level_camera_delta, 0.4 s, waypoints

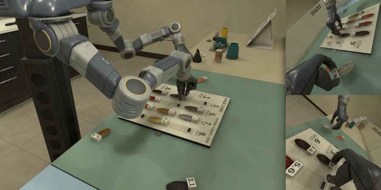R 175 480 876, 0 100 1, 49 -1 87, 40, tips 15 19 124, 24 73 126, 6 74 126, -10 41 65, -21 39 59. L 209 469 1146, 0 100 0, -39 0 92, 27, tips 15 -24 124, 24 -65 125, 6 -65 125, -10 -41 57, -21 -40 52. Base. Camera 524, -1 48 88, 100 2 0

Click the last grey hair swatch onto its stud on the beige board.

R500492494498500501511t500497500i500508500m500507501r500500500l500500499 L500495485500499500486t502479494i499510497m499510496r499498499l500500500 B500500500
